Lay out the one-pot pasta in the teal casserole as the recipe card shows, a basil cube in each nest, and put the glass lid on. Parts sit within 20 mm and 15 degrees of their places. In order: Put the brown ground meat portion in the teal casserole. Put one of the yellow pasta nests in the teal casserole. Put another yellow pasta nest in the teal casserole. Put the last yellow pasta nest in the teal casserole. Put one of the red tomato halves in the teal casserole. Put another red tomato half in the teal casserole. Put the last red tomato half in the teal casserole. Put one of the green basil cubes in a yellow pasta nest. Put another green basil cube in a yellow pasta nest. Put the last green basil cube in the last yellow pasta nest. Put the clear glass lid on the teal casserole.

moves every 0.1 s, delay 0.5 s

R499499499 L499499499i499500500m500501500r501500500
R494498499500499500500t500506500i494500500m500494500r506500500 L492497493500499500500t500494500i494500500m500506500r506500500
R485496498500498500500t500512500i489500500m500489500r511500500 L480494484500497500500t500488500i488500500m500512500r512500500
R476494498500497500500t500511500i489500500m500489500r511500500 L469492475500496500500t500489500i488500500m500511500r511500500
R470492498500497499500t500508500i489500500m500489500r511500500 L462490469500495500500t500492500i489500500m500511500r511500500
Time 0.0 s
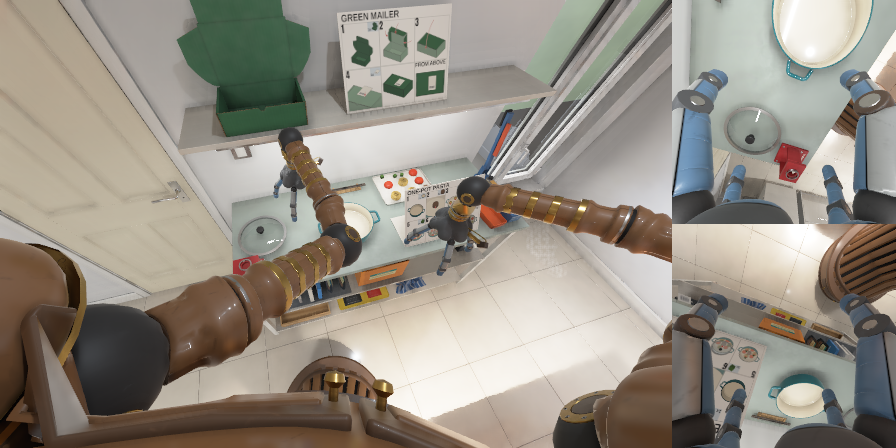C554 R593687362500600500401500517195t500390679i609500679m500609679r391500679e656580286 L463687421500600500599500483195t500610679i610500679m500390679r390500679e501624324

R466491498500496499500t500505500i489500500m500489500r511500500 L457490467500493499500t500494500i489500500m500511500r511500500
R465491499500495500500t500505500i489500500m500489500r511500500e486498522 L456489468499493500500t500495500i489500500m500511500r511500500e499496504
R465492499500496500500t500506500i489500500m500489500r511500500e485498522 L455489470499494500500t500494500i489500500m500511500r511500500e508479512
R465491499500496500500t500507500i489500500m500489500r511500500e484500522 L457488470499494500500t500493500i489500500m500511500r511500500e507475517
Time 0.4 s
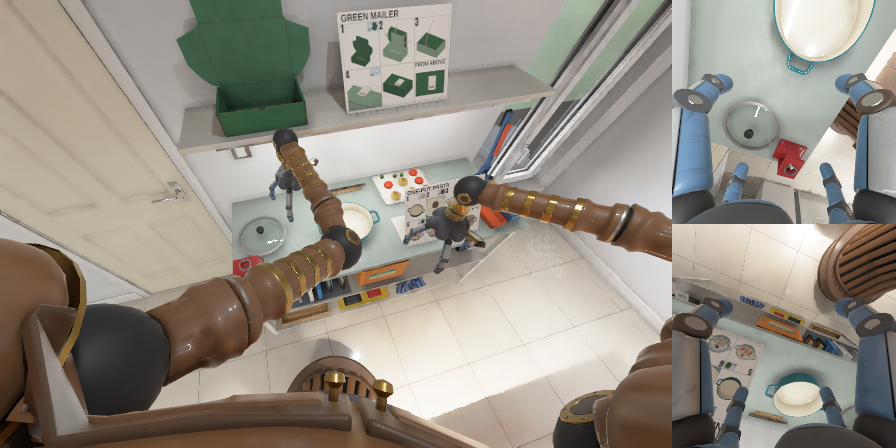C554 R589686362500600500401500515181t500400679i600500679m500600679r400500679e655580287 L457685417500600500599500486181t500600679i600500679m500400679r400500679e500626323

R465491499500495501500t500508500i489500500m500489500r511500500e483501521 L456488470499493501500t500492500i489500500m500511500r511500500e502477519
R464491499500495500500t500508500i489500500m500489500r511500500 L454488471499493501500t500491500i489500500m500511500r511500500e493484519
R464491498500495500500t500509500i489500500m500489500r511500500 L452488473499493501500t500491500i488500500m500512500r512500500e488483522
R463491498500495500500t500509500i488500500m500488500r512500500 L451488474499493500500t500491500i488500500m500512500r512500500e484481525
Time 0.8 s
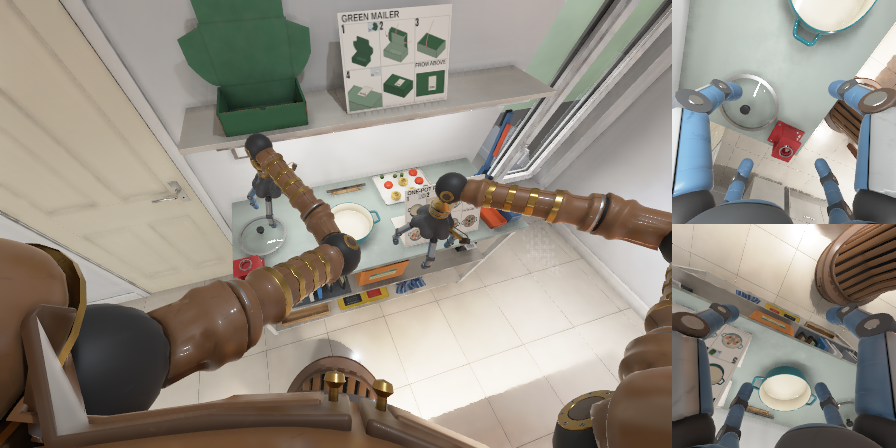C554 R576683362500600500400500508159t500408679i587500679m500587679r413500679e651580295 L439680404500600501600500495159t500592679i586500679m500413679r413500679e501629320

R464491498500496500500t500509500i488500500m500488500r512500500 L452488475499493500500t500491500i488500500m500512500r512500500e478488523
R464491498500496500500t500509500i488500500m500488500r512500500 L451488476499493501500t500491500i488500500m500512500r512500500e477484525
R465491498500495500500t500511500i488500500m500488500r512500500 L451488477499493501500t500489500i488500500m500512500r512500500e475479528
R465491499500495500500t500512500i487500500m500487500r513500500 L452488479499493500500t500488500i487500500m500512500r512500500e469486525
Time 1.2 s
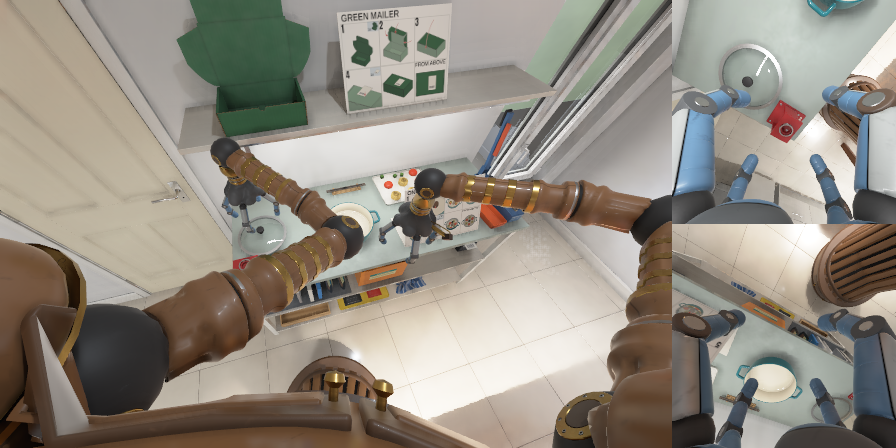C554 R560679362500600500400500501136t500418679i573500679m500573679r427500679e643579305 L419675391500600501600500505135t500581679i573500679m500427679r427500679e502620327

R465492499500496501500t500512500i487500500m500487500r513500500 L451488480499493501500t500488500i487500500m500513500r513500500e464493521
R465492498500496501500t500513500i494500500m500494500r506500500 L450488481499493501500t500487500i487500500m500513500r513500500
R466491498501495500500t500513499i494500499m500494499r506500499 L450487482500493500500t500487500i488500500m500512500r512500500
R467491498501495500500t500513499 L450487483500493500500t500487500i494500500m500506500r506500500
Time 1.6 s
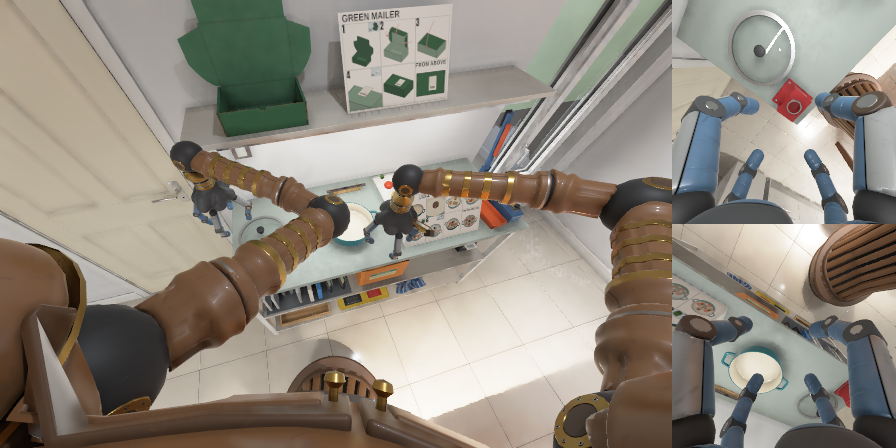C554 R545675362501600500400501494109t500430679i559500679m500559679r441500679e635579314 L399670381501600501599499516108t500570679i558500679m500442679r441500679e494613337

R471493498500496500500t500507498i485500496m500485496r515500496 L454488485500494501500t500487500i496500500m500505500r505500500
R476494498500497500500t500501500i499500500m500499500r501500500e480499512 L461490488500495501500t500496498i492500497m500508497r508500497e465493511
R485495498t500502500i498500500m500498500r502500500e486498508 L475493492500497501500t500488494i479500491m500521491r521500491e477492508
Rt500513496i487500495m500487495r513500495e495500503 L491496496t500498499i498500499m500502499r502500499e492497503
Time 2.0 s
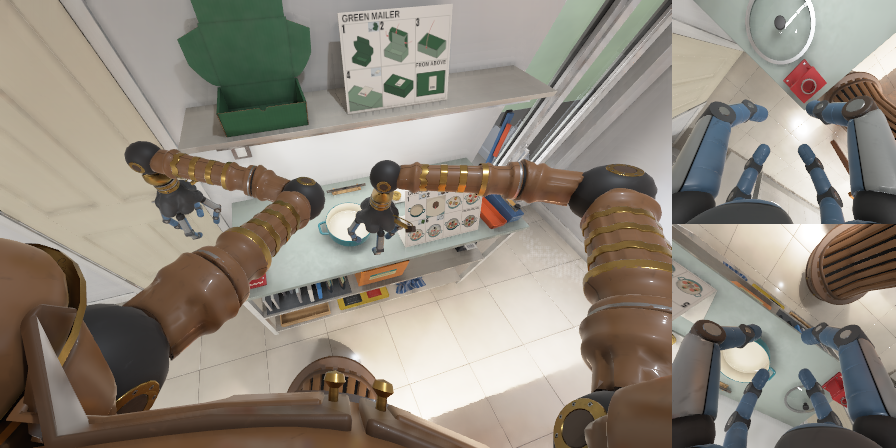C554 R532672362500600500401500489083t500444679i547500679m500547679r453500679e625579322 L380666374500600500597500525081t500555679i544500679m500455679r455500679e479608348

Rt500501501i503500501m500503501r497500501 L501498498t500491498i492500497m500508497r508500497e500501500
Rt500497502 Lt500486496i486500493m500515493r515500493e501502499
Lt500502502i509500503m500491503r491500503
Lt500508504i515500506m500485506r485500506
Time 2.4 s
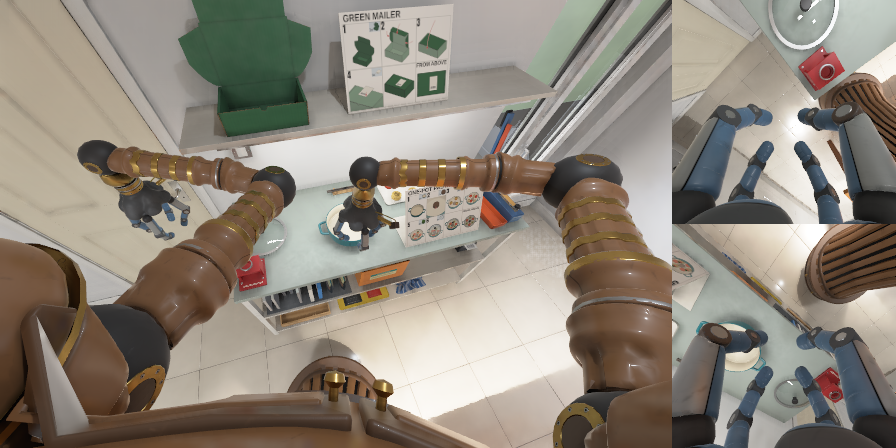C554 R519669362501600500402501482062t500455678i538500677m500538677r462500677e616578329 L360661368501600500594499534057t500540679i536500679m500464679r464500679e461605355

hold
R499499498i501500500m500501500 L500499497
hold
hold
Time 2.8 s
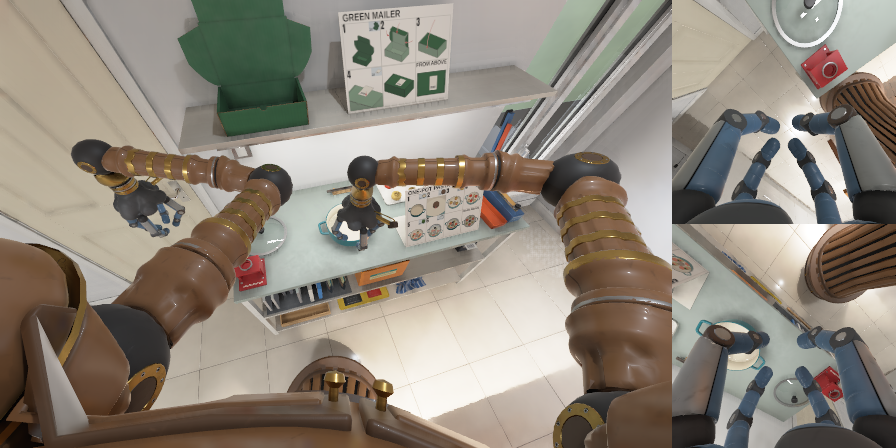C554 R517668362501600500402501482063t500457679i540500678m500540678r459500678e614578330 L357660367500600500594500535025t500526674i519500671m500481671r481500671e459604355

hold
hold
B503496503
L500499499 B507489508
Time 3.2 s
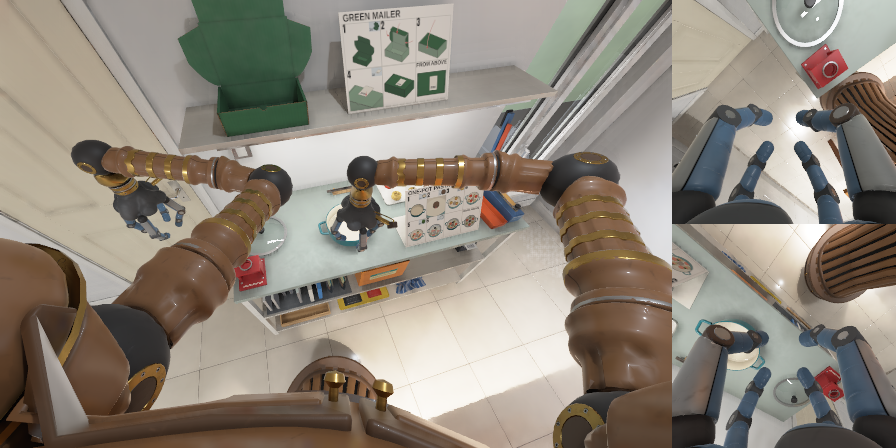C554 R517668361501600500402501482066t500457679i543500679m500543679r457500679e614578330 L357660367500600500594500535053t500537679i536500679m500464679r464500679e459605355

R502500499 B512481514
B516474519
B521467524
B525462528
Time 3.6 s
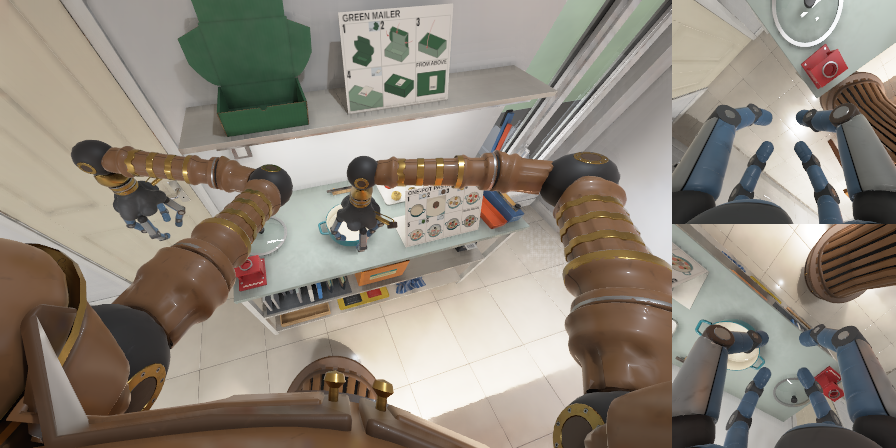C554 R517668362501600500402501482067t500457679i543500679m500543679r457500679e614578330 L357660367500600500594500535054t500537679i536500679m500464679r464500679e459605355

B529457532
B531453535
B534449539
B536446541
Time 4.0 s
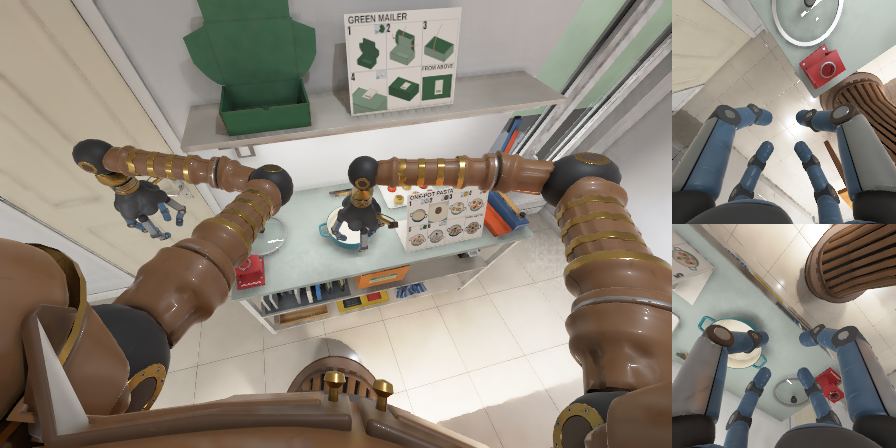C554 R518668362501600500402501482067t500457679i543500679m500543679r457500679e616578330 L358660368500600500594500535054t500537679i536500679m500464679r464500679e461605356

B538444542
B538443542
B538443543
B538444543
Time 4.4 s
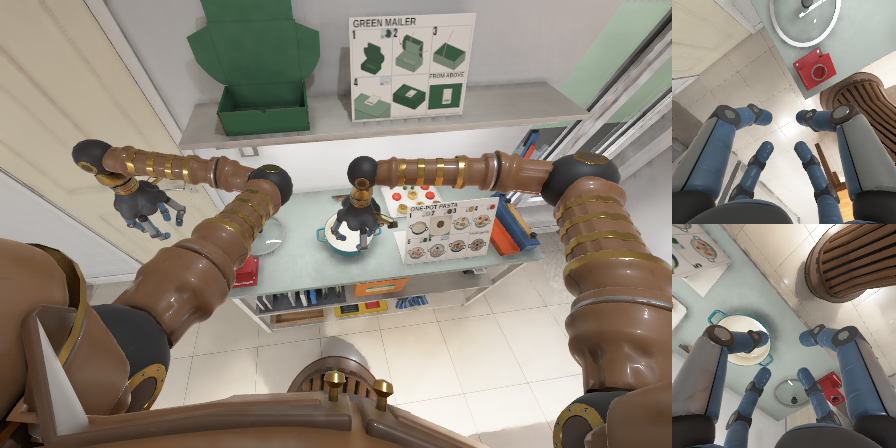C554 R517669362501600500402501482067t500457679i543500679m500543679r457500679e613578327 L357660368500600500594500535054t500537679i536500679m500464679r464500679e458605355

R499499498 B536446541
B534449538
B532452536
B529456533
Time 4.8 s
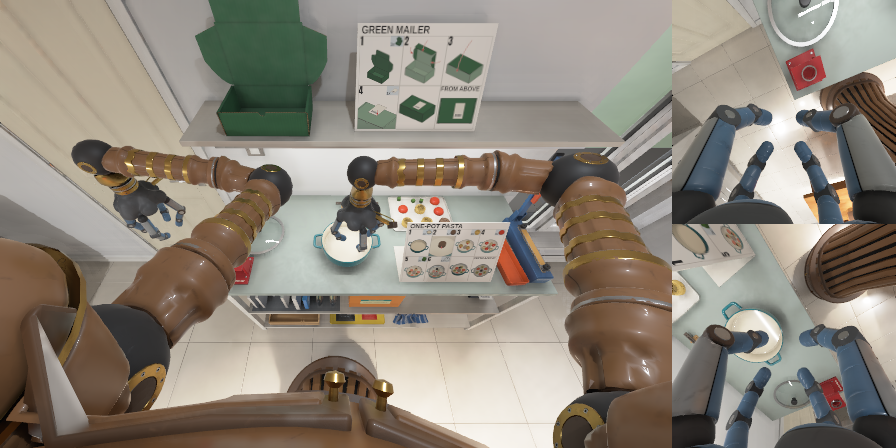C554 R517669362501600500402501482067t500457679i543500679m500543679r457500679e612578327 L357660368500600500594500535054t500537679i536500679m500464679r464500679e457605355

B525461529
B521467525
B517474520
B513481514
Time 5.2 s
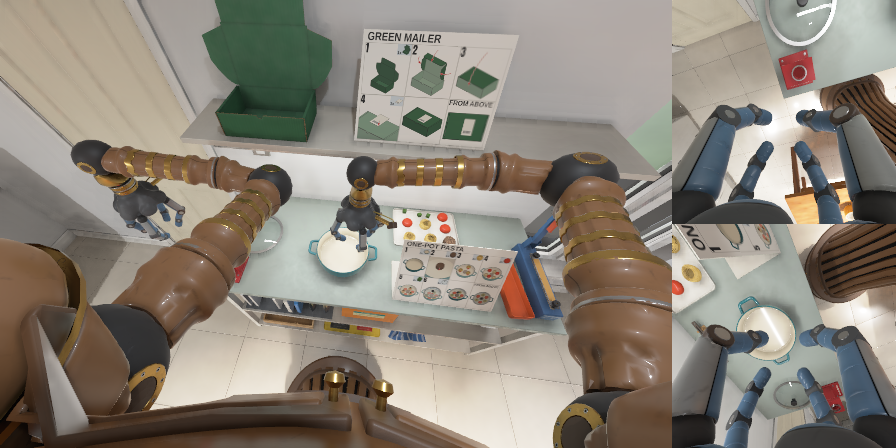C554 R517669361500600500402500482067t500457679i543500679m500543679r457500679e612578327 L356660367500600500594500535054t500537679i536500679m500464679r464500679e457605355

B508487509
hold
hold
hold
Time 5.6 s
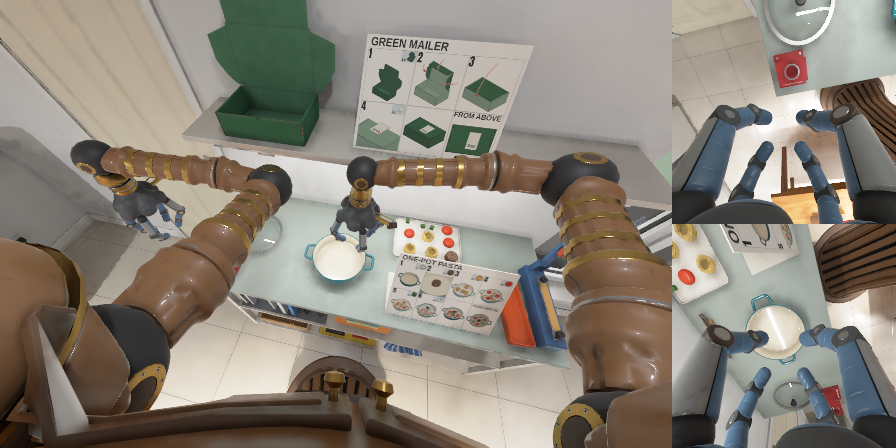C554 R517669361500600500402500482067t500457679i543500679m500543679r457500679e612578328 L356660367500600500594500535054t500537679i536500679m500464679r464500679e457604354

hold
hold
hold
hold
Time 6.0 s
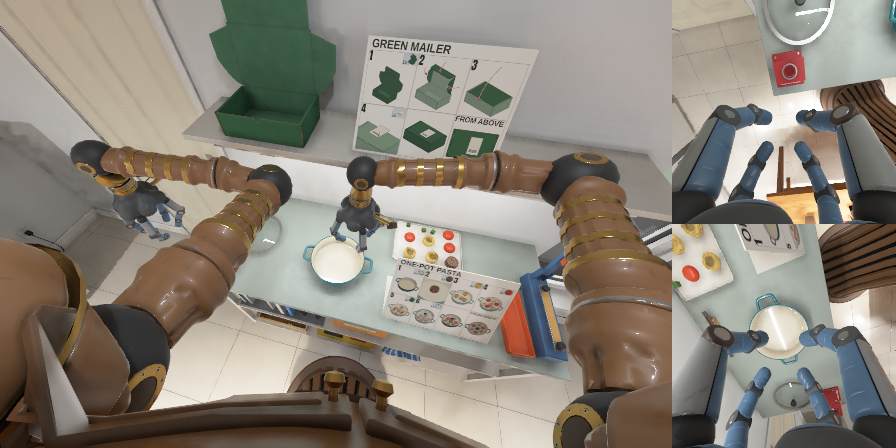C554 R517669361500600500402500482067t500457679i543500679m500543679r457500679e613578329 L356660367500600500594500535054t500537679i536500679m500464679r464500679e458604355

hold
hold
hold
hold
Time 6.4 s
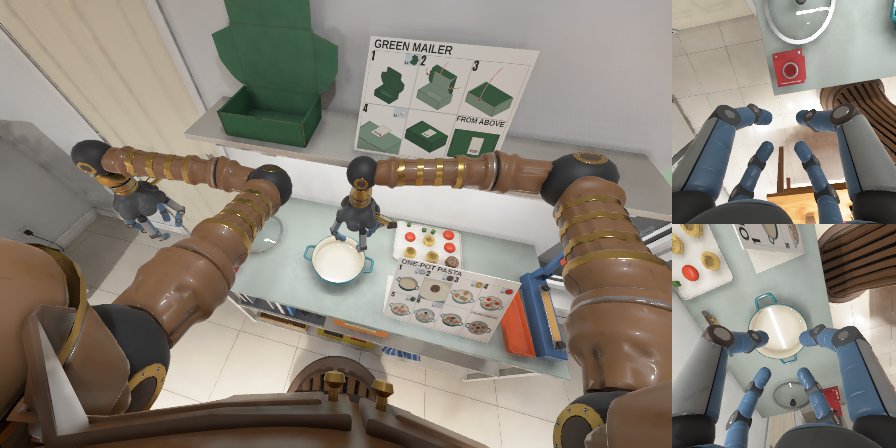C554 R517668361501600500402501482067t500457679i543500679m500543679r457500679e615578330 L357660367500600500594500535054t500537679i536500679m500464679r464500679e459605356

R501502499 L501501499
R501506499e499508500 L501505499e501507500
R501511499e499513500 L502511499e501513500
R501515499e500518500 L502515499e501517500
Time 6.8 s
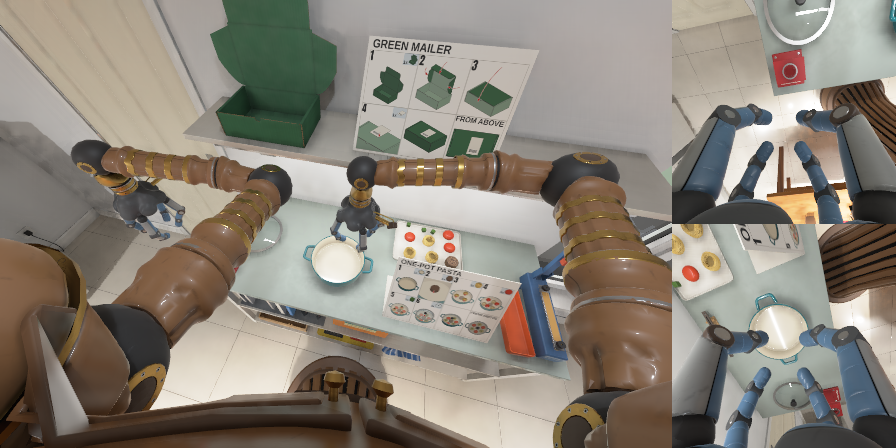C554 R517669361501600500402501482067t500457679i543500679m500543679r457500679e614578330 L357660367500600500594500535054t500537679i536500679m500464679r464500679e458605355

R501519499e499521500 L501518499e501519500
R501524498e499524500 L500523498e500522499
R501524498e499524500 L501524498e501523499
R501522498e499523500 L501522498e501522499
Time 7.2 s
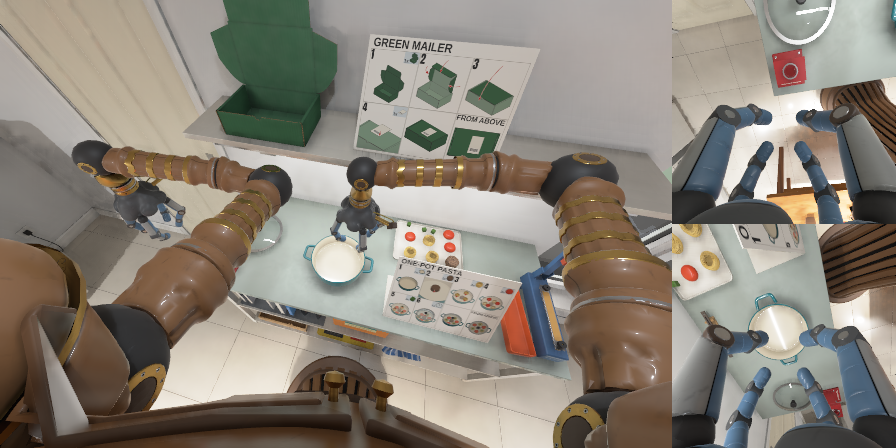C554 R517669361501600500402501482067t500457679i543500679m500543679r457500679e614577330 L357660367500600500594500535054t500537679i536500679m500464679r464500679e459604355

R501519498e499521500 L501518498e501520500
R501518498e499520500 L501517499e500519500
R501517499e499520500 L501517499e501519500
R501519499e499521500 L501518498e501519500
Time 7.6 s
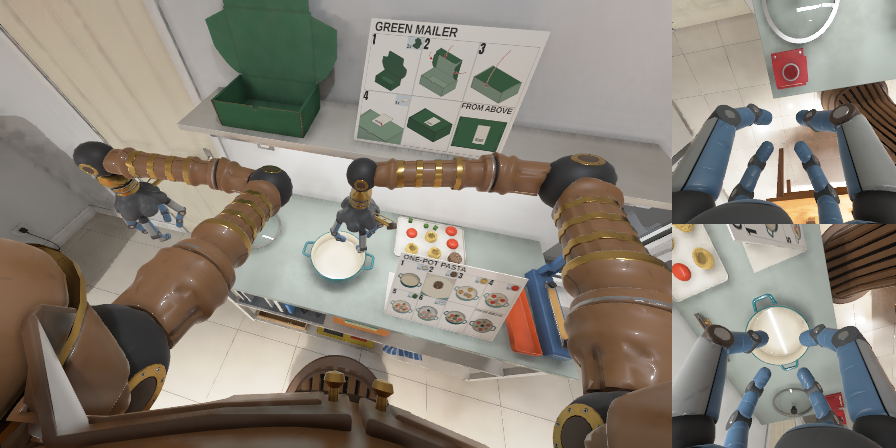C554 R517670361501600500402501482067t500457679i543500679m500543679r457500679e614577330 L357662367500600500594500535054t500537679i536500679m500464679r464500679e459604355

R501519498e499520500 L501518498e501519500
R501518498e499519500 L501517499e500519500
R501517499e499519500 L501517499e500519500
R501517499e499520500 L501517498e501519500
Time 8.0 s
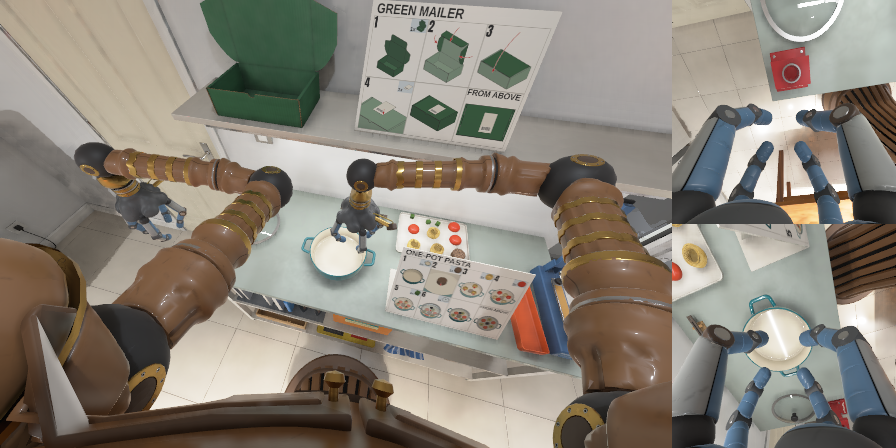C554 R517670361501600500402501482067t500457679i543500679m500543679r457500679e614578330 L357662367500600500594500535054t500537679i536500679m500464679r464500679e459604355

R501518499e499521500 L501518498e501519500
R501518498e499520500 L501517499e500519500
R501519498e499520500 L501518499e500519500
R501518499e499520500 L501517499e500519500
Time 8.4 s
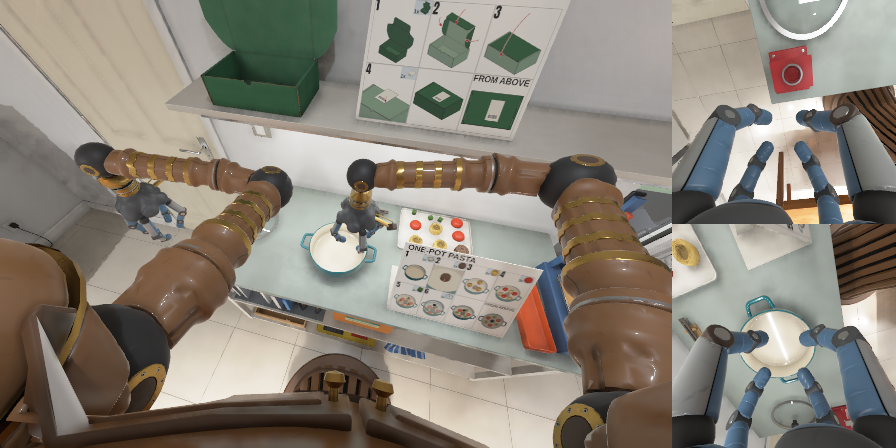C554 R517671361501600500402501482067t500457679i543500679m500543679r457500679e614579330 L357662367500600500594500535054t500537679i536500679m500464679r464500679e459606355

R500517499e499520501 L501517499e501519500
R500518499e499520501 L501518498e501520500
R501521498e499522500 L501520498e500521500
R501521498e500522500 L501520499e500521500
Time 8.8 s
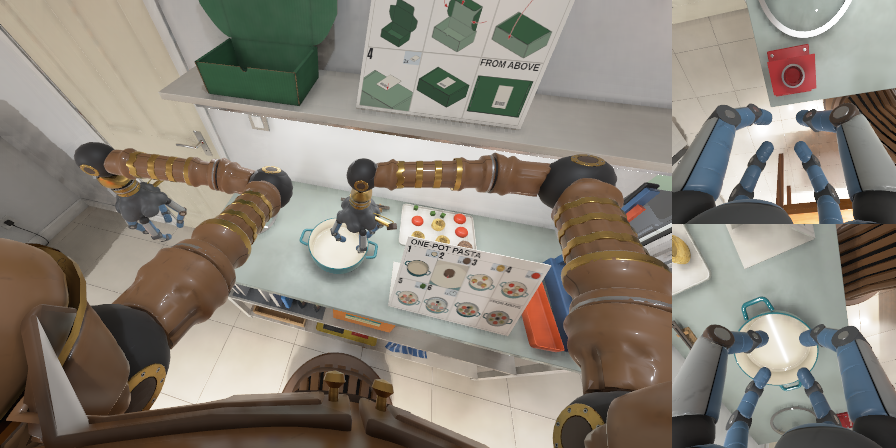C554 R517670361501600500402501482067t500457679i543500679m500543679r457500679e614578330 L357662367500600500594500535054t500537679i536500679m500464679r464500679e459605355

R501520499e499522500 L500520499e500521500
R501518499e499521500 L500517499e500520500
R501514499e500518500 L501513498e500517501
R501509499e500514501 L501509498e501513501
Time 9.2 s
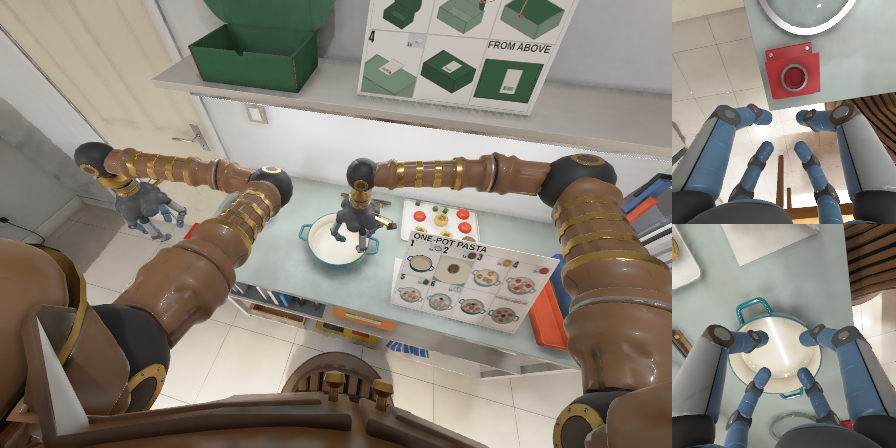C554 R517670362501600500402501482067t500457679i543500679m500543679r457500679e614579330 L357662367500600500594500535054t500537679i536500679m500464679r464500679e459605355

R501504499 L501504499
hold
R501500498
hold
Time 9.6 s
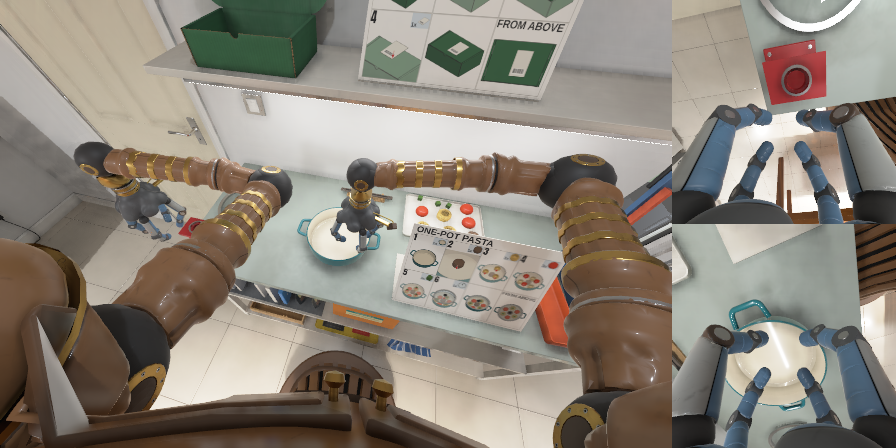C554 R517670361501600500402501482067t500457679i543500679m500543679r457500679e614578330 L357661368500600500594500535054t500537679i536500679m500464679r464500679e459604355

hold
R502500501500499500500
R508497510500496500500
R516494522500492500500
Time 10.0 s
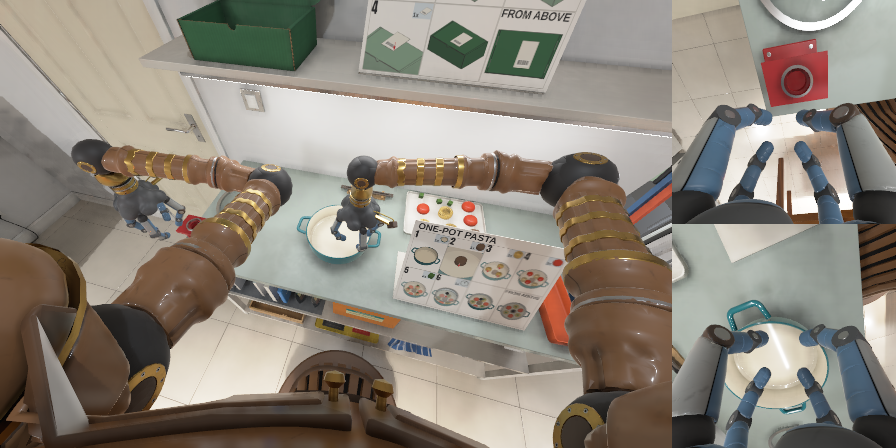C554 R517669362501600500402501482067t500457679i543500679m500543679r457500679e614578330 L357660368500600500594500535054t500537679i536500679m500464679r464500679e459604356

R523492531500488500500
R529491536500487500500e510489496
R535493535500491500500e512492494
R539497531501496500500e515498491
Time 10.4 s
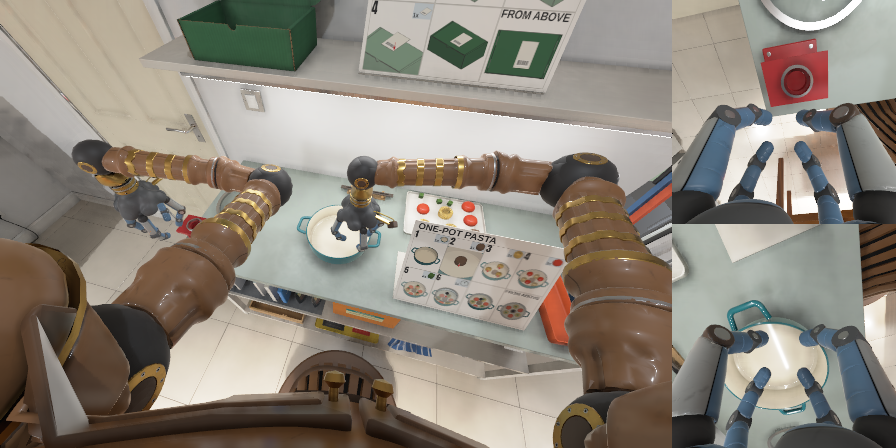C554 R518669362501600500402501480067t500457679i543500679m500543679r457500679e614578330 L357660368500600500594500535054t500537679i536500679m500464679r464500679e459605356

R543500526501501501500e516499490 L501499498
R546502522501504500500
R548503516501504500500
R549504511500503500500e521501484
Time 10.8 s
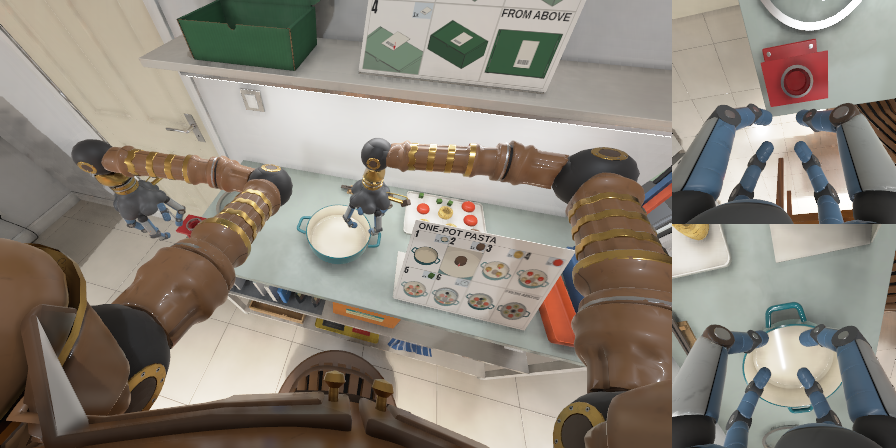C554 R529665377501600500407501464067t500457679i543500679m500543679r457500679e618574328 L357660368500600500594500535054t500537679i536500679m500464679r464500679e459604356

R550504503500500500500
R550504496501498500500
R550505492501497500500e525501477
R551505491500496499500e523498477
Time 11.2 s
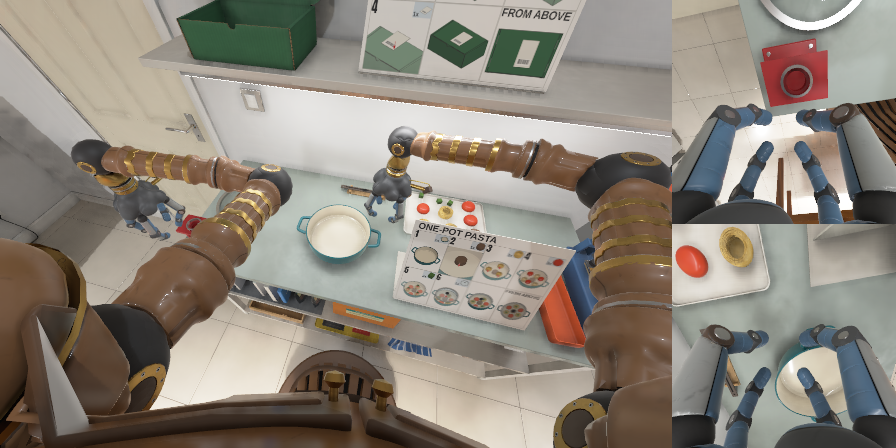C554 R548666388500600500406500465067t500457679i543500679m500543679r457500679e625573323 L357660367500600500594500535054t500537679i536500679m500464679r464500679e459604356

R550505490500496499500e521501477
R549506491500497500500e520504476
R550506491500497500500e519502476
R550505491500496500500e516501479
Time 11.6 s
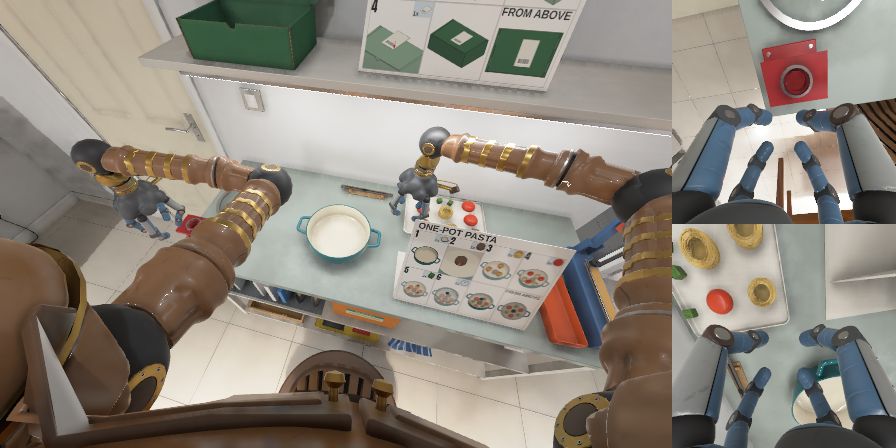C554 R570668389499600500406499465067t500457679i543500679m500543679r457500679e637573314 L357660367500600500594500535054t500537679i536500679m500464679r464500679e459604356

R550504491500496499500e514502480
R549505491500496499500e513502480
R549505491500496500500e512502480
R549505492500497500500e511503480
